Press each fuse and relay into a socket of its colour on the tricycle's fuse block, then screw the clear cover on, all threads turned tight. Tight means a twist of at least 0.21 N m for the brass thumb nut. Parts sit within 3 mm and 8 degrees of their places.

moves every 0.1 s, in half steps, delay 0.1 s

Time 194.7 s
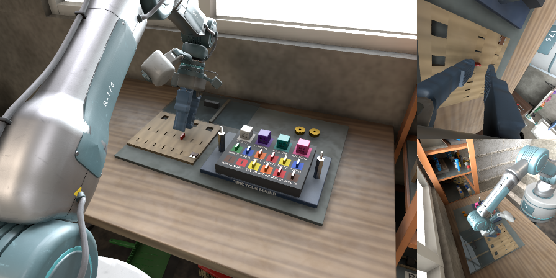C537 R476622434477585453464448423025e471520383

hold
R501478494502500498500
R505460487507500497500
R515460458514502493500
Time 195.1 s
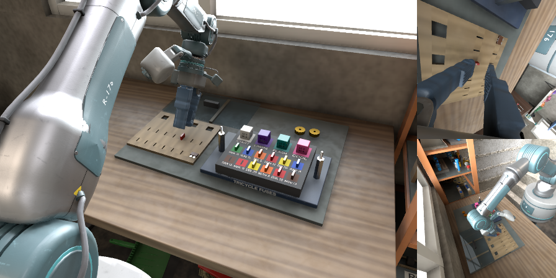C537 R476618433477586455463450422025e471516381

R525478428520504490500
R530500414523506486500
R528518422526506485500
R522540445524504484500
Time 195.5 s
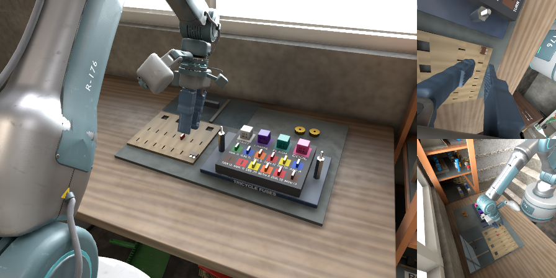C537 R482618418484594470457466416025e471498366

R515548468523504486500
R507546487517504489500
R503534496512502492500
R500518500
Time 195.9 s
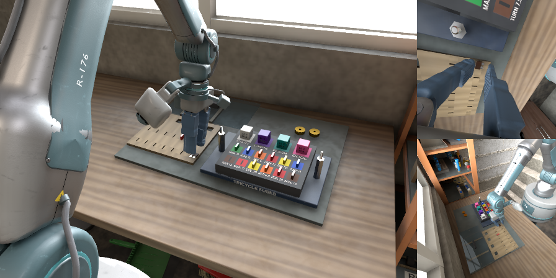C537 R484627414490598483453481414025e471494363

hold
hold
hold
R500504500500502500497
R500510500500504500500
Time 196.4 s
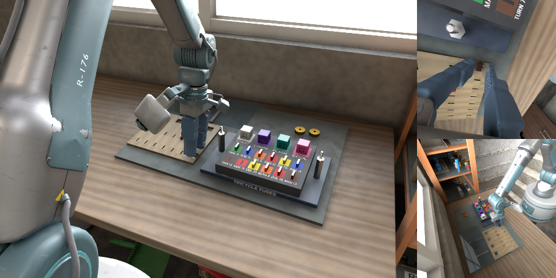C537 R484628414491598484452482414024e471495363

R500512500
R498510498
R498506498
R498502498
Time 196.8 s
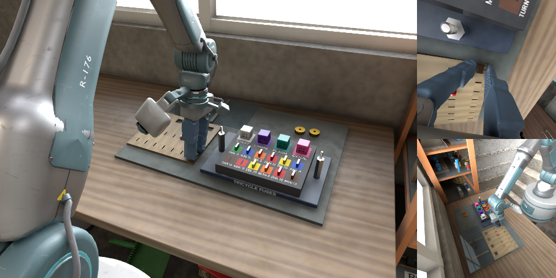C537 R484631415491598484451481415022e471496365

R500500500
R502498500500500502500
R502498498493500505500
R500498498486500509500
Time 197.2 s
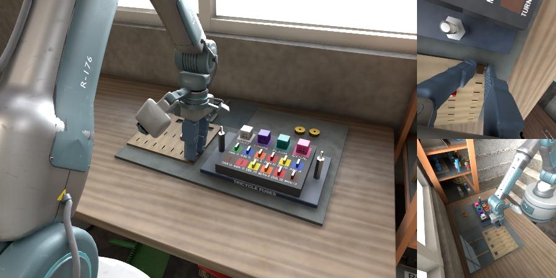C537 R484631415489598482451479415022e472497366

R498500498488500508500
R498500498
hold
R498502498500500500497
hold
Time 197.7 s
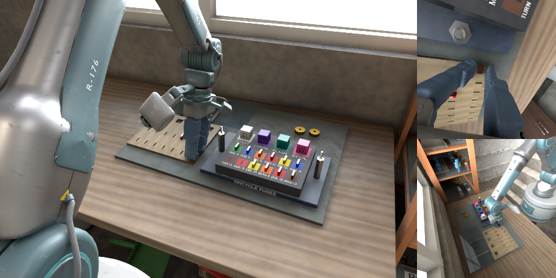C537 R484631415486596477452473416021e473499367

hold
hold
R500498498500500500497
hold
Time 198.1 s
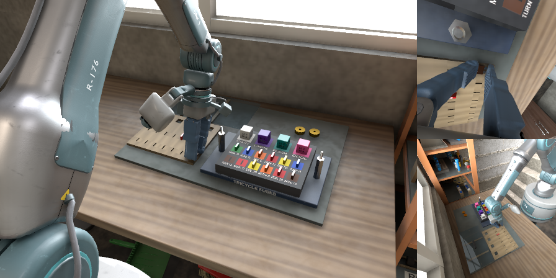C537 R484631415486596477452473416015e473500368

hold
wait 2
R498494498
R498490498
R500484498
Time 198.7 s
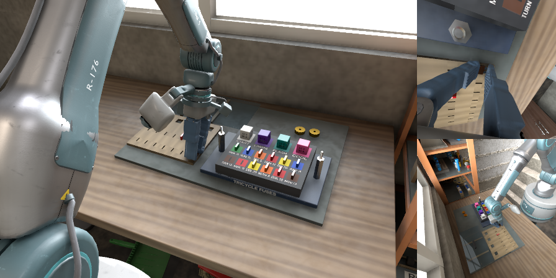C537 R484630415486596477452473416015e473499367

R500480498
R500484498
hold
hold
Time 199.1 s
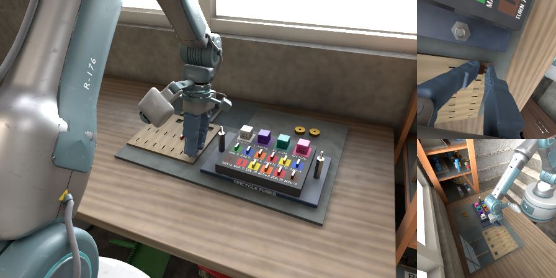C537 R484628415486596477452473416015e472498366

hold
R485486503
R467474512500498500500
R437474526
R415484535500498500500
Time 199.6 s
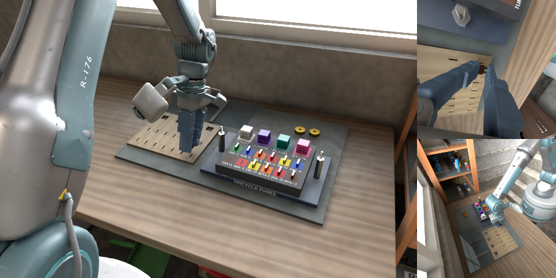C537 R478624417487596477453473416015e468497366

R395492544500498502500
R388496546502496502500
R393500545
R402502539502498502500
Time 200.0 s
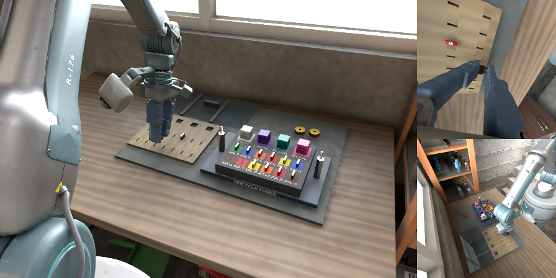C537 R456624427487596477455473415015e457499370

R418506532500498502500
R435512527
R458520518502498502500
R478522508502498502500
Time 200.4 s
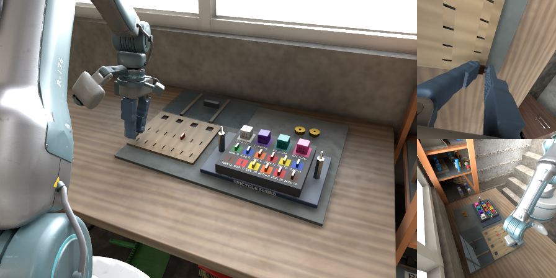C537 R441627432487596476456472414015e450504375

R494514501
hold
hold
hold
R500502498
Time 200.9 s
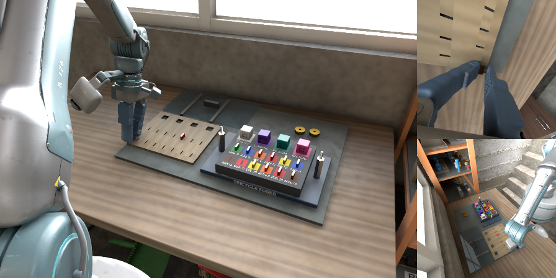C537 R440629433486596476457473414015e449505376

R500506498502500500500
R500508498
R501504496502500500503
R500502498505500497500
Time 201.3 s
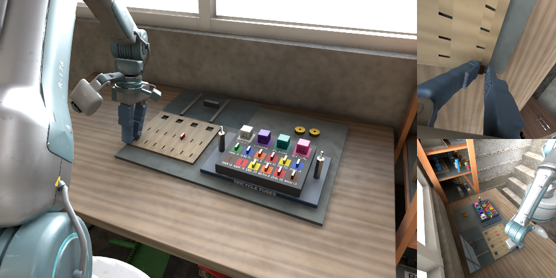C537 R440631433486596477457473414015e449506376

R500498498509500494508
R500498498511500494500
R500500498511500496500
R500494498
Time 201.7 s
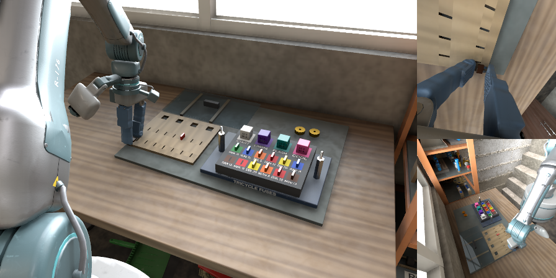C537 R440631433489598483456480413023e448503374

R501488496502500498503
R501480496
R501474496
R500480498
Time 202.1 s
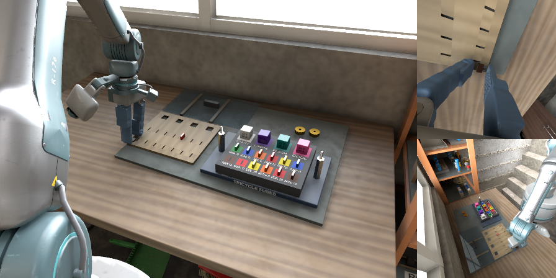C537 R440629433490598485456482412026e448500372

R500490498
hold
hold
R501472496
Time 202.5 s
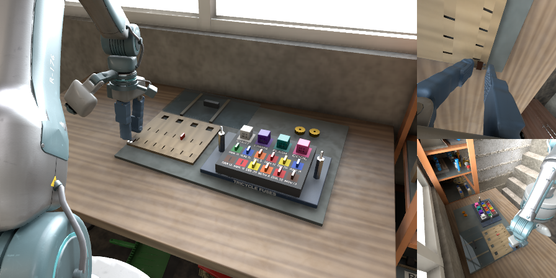C537 R440627433490598484456482412026e448500372

R502450498500498500500
R504446501498482502500
R507462504495466503500
R509480506493452503500
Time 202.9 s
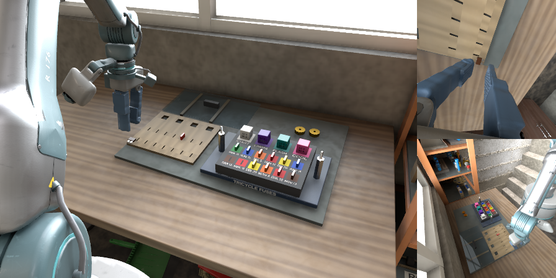C537 R441618433492598481470479407026e448497369

R511492508494446501500
R509500506492444498500
R511502506492444498500
R509506504492442498500
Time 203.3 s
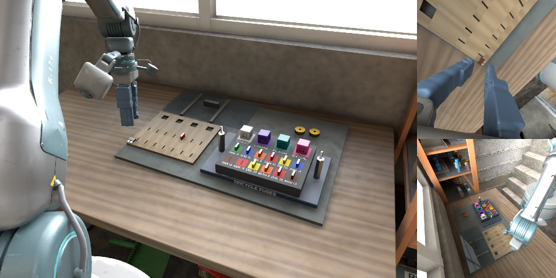C537 R443618435500597475504475403026e446502373

R509506504494442499500
R506508501495444497500
R506508501495444497500
R504510499493444494500
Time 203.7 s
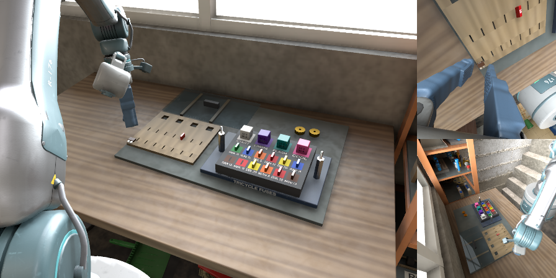C537 R444620436512595473542470414026e443505375

R506510499495444495500
R506508499495444495500
R506506499497444493500
R504508501497446493500
